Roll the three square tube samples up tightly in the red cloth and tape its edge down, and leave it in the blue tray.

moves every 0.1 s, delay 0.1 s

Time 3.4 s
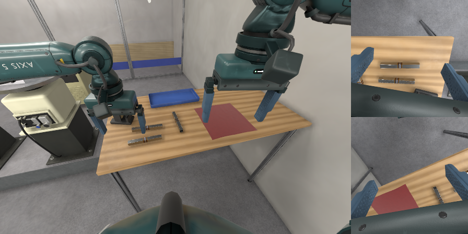C540 R531548304499600500400499498110e604504286 L461573318500600500400500498110e392518289

hold
B501499501
B504496502
B508491504
B512487505
B516483507
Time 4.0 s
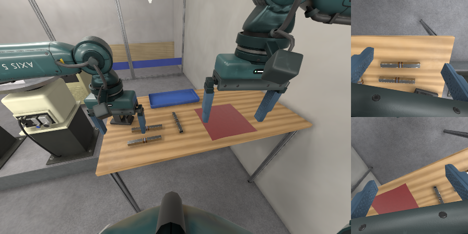C540 R531548304499600500400499498110e605504287 L462573318500600500400500498110e393519289

B520479509
B524475511
B527472513
B530469514
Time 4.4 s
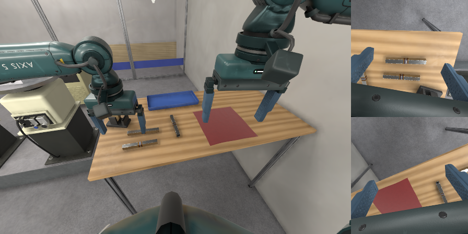C540 R531548304499600500400499498110e605504288 L462573318500600500400500498110e393519290

B532467515
B534465516
B535463517
B537461517
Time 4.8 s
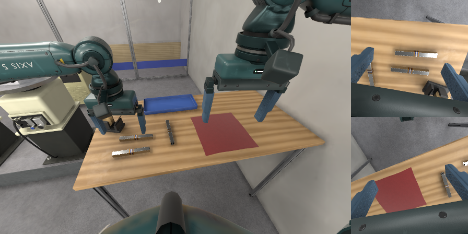C540 R531548304499600500400499498110e605504288 L461573318500600500400500498110e393518290

B538461518
B538461518
B537462517
B536462517
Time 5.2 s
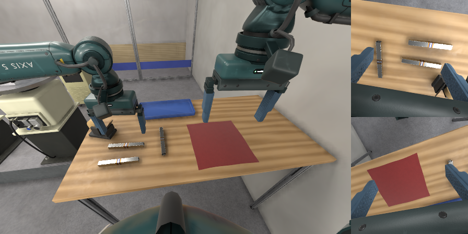C540 R531548304499600500400499498110e605504288 L461573318500600500400500498110e394518290

B535463517
B534465516
B532467515
B529470513
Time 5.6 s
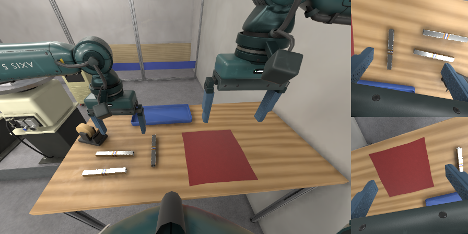C540 R531548304499600500400499498110e605504288 L461573318500600500400500498110e393518289

B526472512
B523476511
B520479510
B516484507
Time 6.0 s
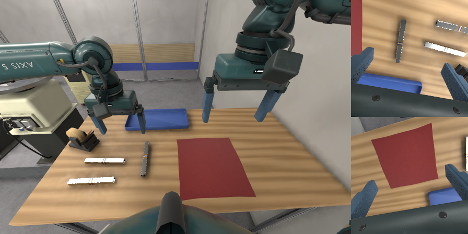C540 R531548304499600500400499498110e604504286 L461573318500600500400500498110e392518288

B512488505
B508492504
hold
hold
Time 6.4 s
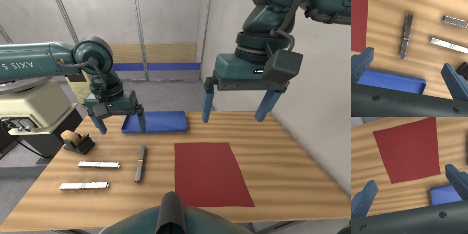C540 R531548304499600500400499498110e604504286 L461573318500600500400500498110e392518288

hold
R482513505500500500481 L483509494500485500475
R466527512500500500463 L468519489500470500460
R456534516 L458524486500463499460
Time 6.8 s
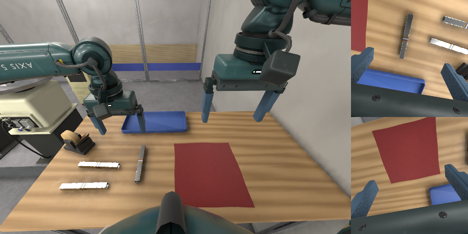C540 R526551305499600500400499498100e598505291 L457576317499600500401499485105e386521284

R455533515500499499460e460502526 L458523486500463499460
R457533514500499500468 L461523486500463500460
R458533515501500500461 L462524486500463500460
R457534516501500500500 L461526486499464500465
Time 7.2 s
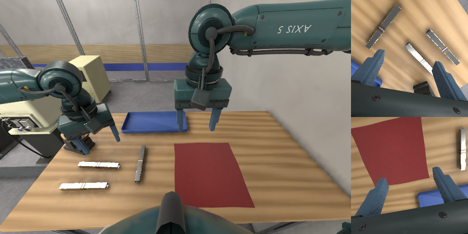C540 R506567312500600499400500497059e581507302 L438587311500600500428501431065e374528269

R458534515 L461527487499465500500e481515462
R458534514 L462528487500465500500
R459535514 L463528487500466500500
R459536515501499501500 L462529486499466500500
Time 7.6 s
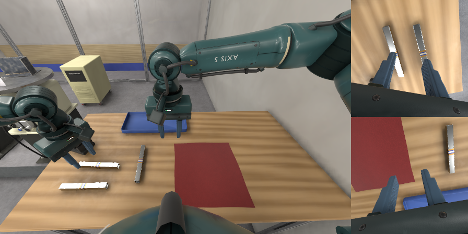C540 R491579317501600499400501497038e563515309 L424597306501600500464501407039e367536253

R459537515e457521507 L464527488500468500500
R460537515 L478517492500479501500
R460536514 L492506497
R460536514
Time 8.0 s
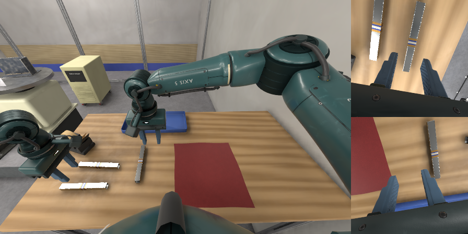C540 R475595323500600500400500496038e545525311 L413606302500600500501500400039e365540244

R462534514501499500500 L500500500500500500500
R475522509 L500500500
hold
hold
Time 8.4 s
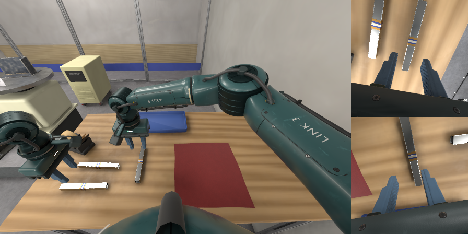C540 R462606327501600500400501495038e533533309 L412606302500600500501500400039e366540244

R501500501
hold
hold
R500500501
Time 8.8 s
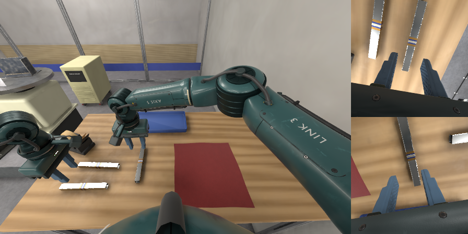C540 R462606328500600500400500495038e533533309 L412606302500600500501500400039e365540244

hold
hold
hold
R499520496 L502520498
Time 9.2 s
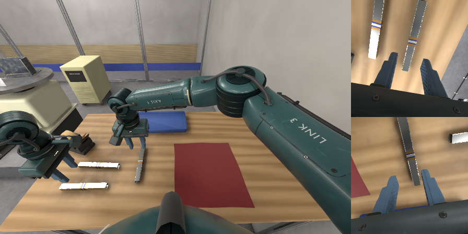C540 R462606328500600500400500495038e533533309 L412606302500600500501500400039e365540244

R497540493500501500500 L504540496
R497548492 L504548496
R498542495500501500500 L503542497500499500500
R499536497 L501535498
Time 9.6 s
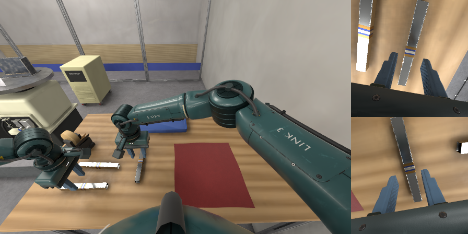C540 R461625325501600500400501496038e530543308 L414625300500600499502499400039e366542249

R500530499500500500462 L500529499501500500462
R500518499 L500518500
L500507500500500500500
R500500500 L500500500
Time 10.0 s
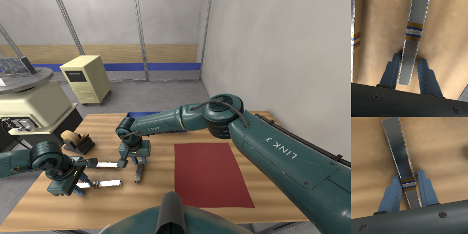C540 R461631325501600500400500496020e528548307 L414631301500600500502500400021e367543252

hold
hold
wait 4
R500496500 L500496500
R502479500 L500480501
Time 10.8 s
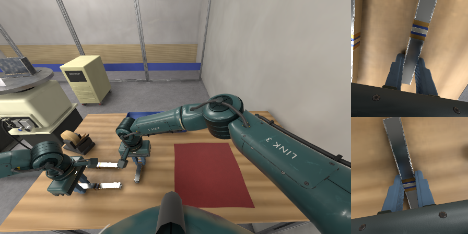C540 R461631325501600500400501496019e528548307 L414631300500600500502500400019e367543251

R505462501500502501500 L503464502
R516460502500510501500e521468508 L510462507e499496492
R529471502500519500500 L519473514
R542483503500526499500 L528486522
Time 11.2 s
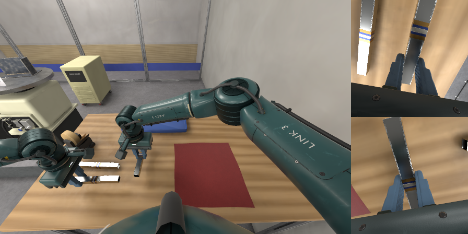C540 R467617326500600501400500510019e537536311 L418617303500600500502500400019e367542252

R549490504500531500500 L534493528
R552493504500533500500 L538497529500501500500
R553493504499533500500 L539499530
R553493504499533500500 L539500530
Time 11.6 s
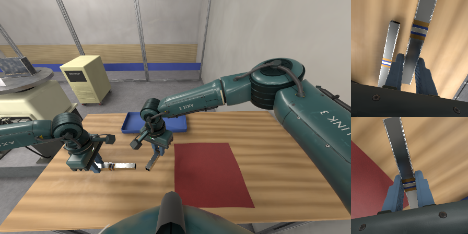C540 R491613327500600500418500558019e557529312 L435616316500600499501499400019e375541272

R553494504500533500500e528493499 L539500531e532480547
R553493504500533499500e545485491 L539499531e535479544
R554493504500533500500e546486488 L537497531501501500500
R554493504500534501500 L539499530
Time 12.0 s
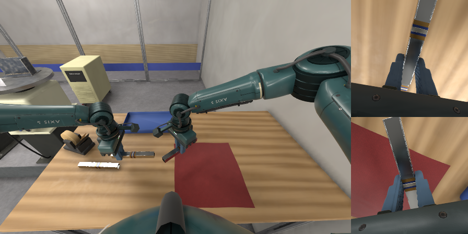C540 R510610329500600500449500586019e576523309 L450616327500600499500499400019e389536290

R553493504500533500500 L537499528
R553493504500533499500 L524500518
R549493503500530499500
R530495502500519500500
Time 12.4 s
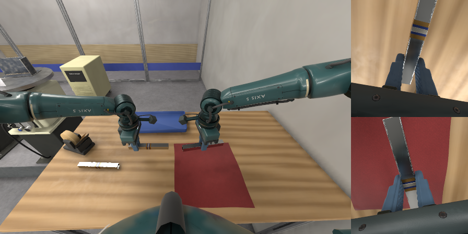C540 R532607330500600500494500600019e593521301 L460616335500600499500499400019e398537298

R511498501500508500500
R501500500500501499500
hold
R499502500 L500499500
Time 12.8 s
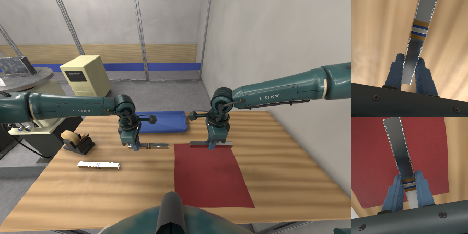C540 R535607331500600500501500600019e596520299 L460616335500600500500500400019e398537298

R498517499e494505505
R497534498e491513509
R496542497e490523511
R496542496e495532509
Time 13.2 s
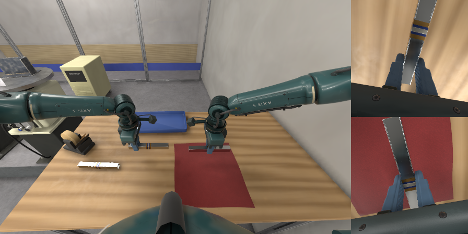C540 R534621330500600500500500600019e593526303 L460616335500600500500500400019e398536298

R497536497e498530506
R498528498500500500510e495519505
R499515500501500500508e496508503
R499506499
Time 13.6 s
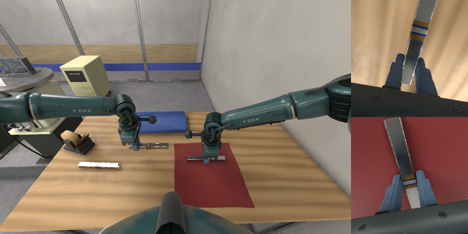C540 R533631329500600500500500600029e591535305 L460616335500600500500500400019e398537298

hold
hold
hold
R500496500 L503499499
